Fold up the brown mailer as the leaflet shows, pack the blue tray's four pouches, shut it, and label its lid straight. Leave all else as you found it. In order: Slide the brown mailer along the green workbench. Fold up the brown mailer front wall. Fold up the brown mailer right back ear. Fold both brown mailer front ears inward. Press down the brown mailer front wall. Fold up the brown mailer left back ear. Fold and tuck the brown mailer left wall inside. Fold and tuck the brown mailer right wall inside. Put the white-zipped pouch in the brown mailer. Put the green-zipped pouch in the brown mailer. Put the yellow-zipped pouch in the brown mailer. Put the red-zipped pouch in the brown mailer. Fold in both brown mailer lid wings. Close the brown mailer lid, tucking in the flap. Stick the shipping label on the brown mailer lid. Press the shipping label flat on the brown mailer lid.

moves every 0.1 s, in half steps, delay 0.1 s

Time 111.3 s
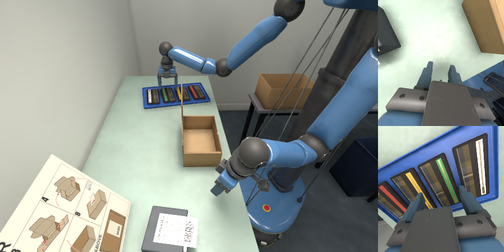C541 R473647502500600500400500501085e549605485 L527646334476596516562502579039e608620357

hold
L502500500
hold
hold
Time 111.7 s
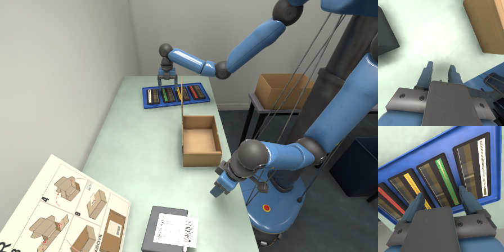C541 R472648502500600500400500501085e548608485 L527647334476596516562503579039e607623356

R487500493506496501500
R472500486512494500500
R453498478518490502500
R436498471526486503500
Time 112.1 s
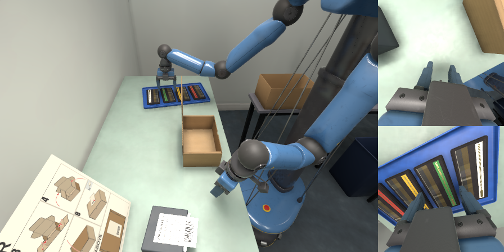C541 R470649501500600504400500498085e546606483 L527647334476596516562503579039e608623356

R431496470528484504500
R433496470526484503500
R447496477522488502500
R464498485516492501500
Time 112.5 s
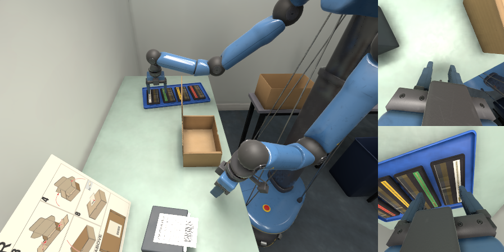C541 R455648494497597523401500487085e537598476 L527647334476596516562502579039e608623356

R483498493508494502500
hold
R500500500
hold
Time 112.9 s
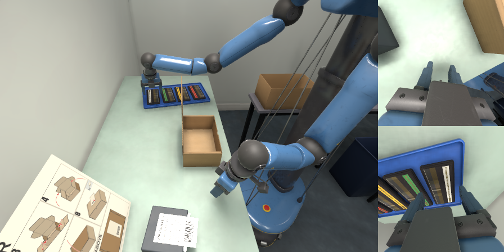C541 R450648492495595531402500482085e533594473 L527647334476596516562502579039e608623356

hold
R500508490
R502518482500502500500
R502524482
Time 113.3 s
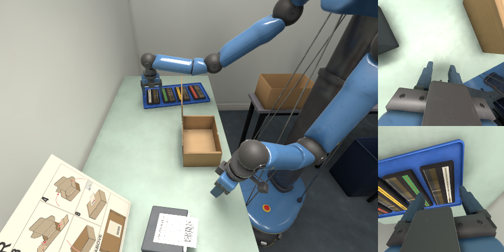C541 R450649491495595530402500482085e533594473 L527647334476596516562502579039e608623356

R501526486
R502526492
R500524498
R500520500
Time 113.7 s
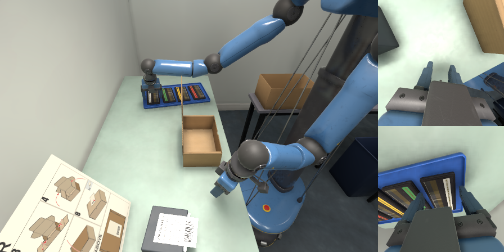C541 R450654488495595531401500483085e533594471 L527647334476596516562502579039e608623356

R500514500
R500508500
hold
hold
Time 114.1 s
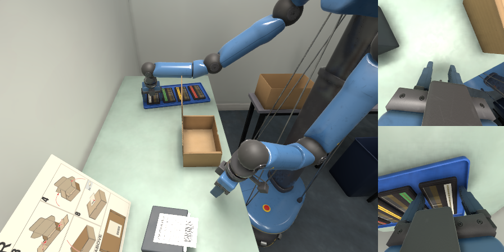C541 R450658488495595531401500483085e533593471 L527647334476596516562502579039e608623356

R502498500500500500489
hold
hold
R500500500
hold
